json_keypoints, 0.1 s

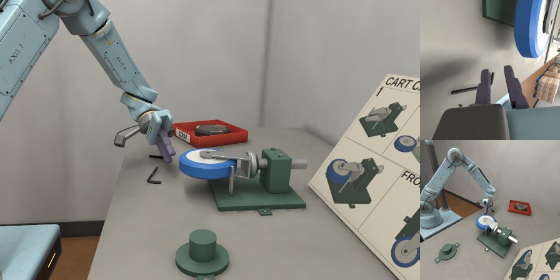R 426 268 47, 38 -66 -65, 20 -63 75, 22. Base. Camera 405 -492 305, 15 95 -27, 99 -15 4
{"arm": {"points": [380.5, 346.8, 125.2, 422.0, 281.1, 31.4, 430.3, 255.0, 62.6]}, "base": [0.0, 0.0, 0.000]}

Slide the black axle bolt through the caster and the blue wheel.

{"arm": {"points": [423.0, 358.9, 146.1, 429.5, 312.1, 33.8, 435.1, 277.6, 56.3]}, "base": [-0.1, 0.0, 0.000]}
